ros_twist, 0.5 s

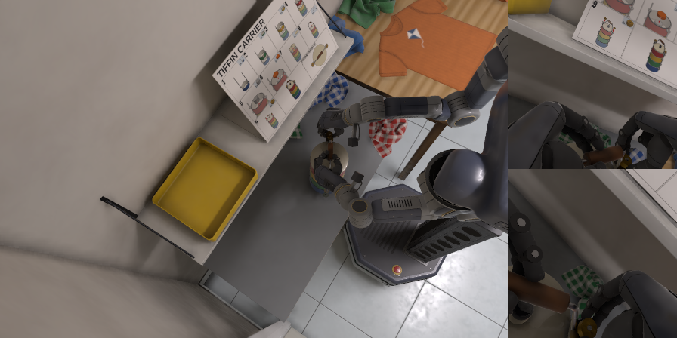R 436 52 256, 0 1 -100, 97 25 0, 14, tips 13 29 124, 23 59 125, 6 58 125, -10 42 56, -22 41 52. L 384 140 302, 30 -83 -47, -94 -34 0, 10, tips 15 -34 124, 24 -60 126, 6 -59 125, -10 -43 56, -22 -42 51. Base. Camera 207 579 1484, 29 -21 -93, -82 -55 -13

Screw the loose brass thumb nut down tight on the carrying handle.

right_twist: {linear: {x: 0.000, y: 0.000, z: 0.000}, angular: {x: 0.00, y: 0.00, z: -0.85}}
right_gripper: {position: 0.000}
right_thumb: {thumb_x: 0.000, thumb_y: 0.000, thumb_z: 0.000}
right_index: {index_x: 0.000, index_y: 0.000, index_z: 0.000}
right_middle: {middle_x: 0.000, middle_y: 0.000, middle_z: 0.000}
right_ring: {ring_x: 0.000, ring_y: 0.000, ring_z: 0.000}
right_little: {little_x: 0.000, little_y: 0.000, little_z: 0.000}
left_twist: {linear: {x: 0.000, y: 0.000, z: 0.000}, angular: {x: 0.00, y: 0.00, z: 0.00}}
left_gripper: {position: 0.000}
left_thumb: {thumb_x: 0.000, thumb_y: 0.000, thumb_z: 0.000}
left_index: {index_x: 0.000, index_y: 0.000, index_z: 0.000}
left_middle: {middle_x: 0.000, middle_y: 0.000, middle_z: 0.000}
left_ring: {ring_x: 0.000, ring_y: 0.000, ring_z: 0.000}
left_little: {little_x: 0.000, little_y: 0.000, little_z: 0.000}
cmd_vel: {linear: {x: 0.000, y: 0.000}, angular: {z: 0.000}}
